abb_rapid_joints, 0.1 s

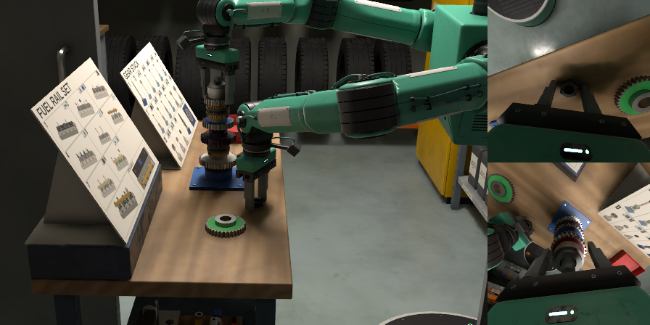R joints 102 -6 -95 46 -77 94 3, 703 95 1107, -1 0 -100, 75 -66 -1, 75. L joints 92 44 -109 99 89 -73 30, 593 237 892, 0 0 -100, 43 90 0, 49. Torso joints 648. Camera 492 1648 1540, 9 -93 -36, -100 -10 1
T_ROB_R: MoveAbsJ [102.0,-6.3,-94.7,46.0,-77.0,94.0,3.4], vmax, fine, tool0;
T_ROB_R: g_MoveTo 74.8;
T_ROB_L: MoveAbsJ [92.3,44.0,-108.7,99.3,88.7,-72.9,29.9], vmax, fine, tool0;
T_ROB_L: g_MoveTo 49.4;
Set_torso [647.6];

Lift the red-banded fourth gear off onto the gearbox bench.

T_ROB_R: MoveAbsJ [102.0,-6.3,-94.7,46.0,-76.9,94.0,3.4], vmax, fine, tool0;
T_ROB_R: g_MoveTo 44.9;
T_ROB_L: MoveAbsJ [92.8,44.3,-108.4,99.9,88.8,-73.3,29.8], vmax, fine, tool0;
